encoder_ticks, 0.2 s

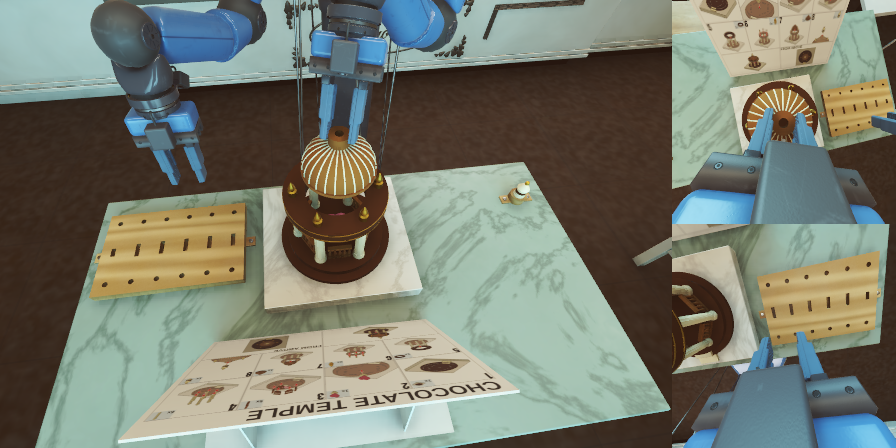R joints 12 3 115 5 -107 -21, 473 -285 193, 20 4 -98, 17 -98 0, 36. L joints -36 10 124 -13 -104 18, 482 -13 309, 52 -10 -85, -19 -98 0, 31. Torso joints 832. Base. Camera 846 -6 635, -53 -2 -85, -4 100 1
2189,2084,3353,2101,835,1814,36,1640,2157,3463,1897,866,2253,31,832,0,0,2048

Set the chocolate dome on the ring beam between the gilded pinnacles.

2189,2084,3354,2101,835,1813,36,1637,2130,3423,1903,932,2263,24,832,0,0,2048
